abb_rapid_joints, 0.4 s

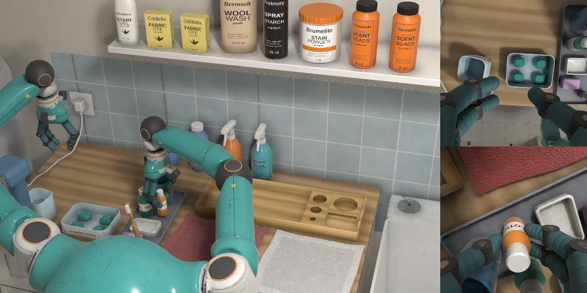R joints 123 16 -73 59 -83 95 90, 516 119 75, -1 0 -100, -94 34 1, 21, tips 0 -19 145, 12 19 146, -12 19 146. L joints 121 96 -57 101 -70 114 -50, 437 363 274, 15 0 -99, 0 -100 0, 31, tips 0 25 145, 12 -23 146, -12 -24 147. Torso joints 407. Base. Camera -925 -591 1258, 79 29 -54, 31 -95 -5
T_ROB_R: MoveAbsJ [123.1,16.3,-73.2,59.1,-83.1,95.1,89.9], vmax, fine, tool0;
T_ROB_R: g_MoveTo 21.3;
T_ROB_R: Set_thumb [0.0,-19.1,144.5];
T_ROB_R: Set_index [11.5,19.2,146.1];
T_ROB_R: Set_middle [-11.5,19.4,146.1];
T_ROB_L: MoveAbsJ [121.1,95.7,-57.0,101.0,-69.6,114.0,-50.2], vmax, fine, tool0;
T_ROB_L: g_MoveTo 31.1;
T_ROB_L: Set_thumb [0.0,24.7,145.5];
T_ROB_L: Set_index [11.5,-23.4,146.5];
T_ROB_L: Set_middle [-11.5,-23.7,146.6];
Set_torso [407.2];
Set_base [0.0,0.0,0.0];

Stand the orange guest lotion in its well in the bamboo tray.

T_ROB_R: MoveAbsJ [125.3,24.0,-70.6,62.6,-80.9,100.1,77.2], vmax, fine, tool0;
T_ROB_R: g_MoveTo 6.5;
T_ROB_R: Set_thumb [0.0,-12.6,142.4];
T_ROB_R: Set_index [11.5,13.9,144.5];
T_ROB_R: Set_middle [-11.5,14.0,144.6];
T_ROB_L: g_MoveTo 31.7;
T_ROB_L: Set_thumb [0.0,25.0,145.6];
T_ROB_L: Set_index [11.5,-23.8,146.6];
T_ROB_L: Set_middle [-11.5,-24.2,146.5];
